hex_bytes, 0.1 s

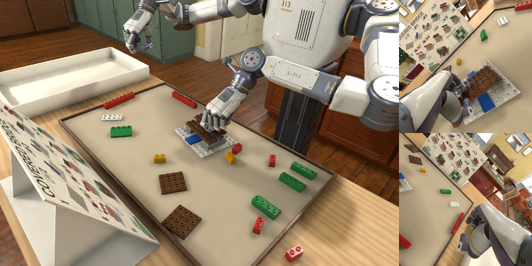R -199 339 943, -1 100 0, -59 0 -81, 15, tips 18 26 106, 17 68 107, 6 44 74, -10 40 66, -21 40 59. L 64 469 664, 0 100 0, 84 0 54, 7, tips 17 -31 107, 18 -62 109, 6 -44 67, -10 -41 60, -21 -40 55. Base. Camera 519, 2 59 81, 100 -3 0

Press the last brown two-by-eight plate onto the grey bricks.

800800800800800800D7F8008008008008008008008008008008008008008008007FA80482780C801806F64800800800800800800800800800800800800800800800800800800
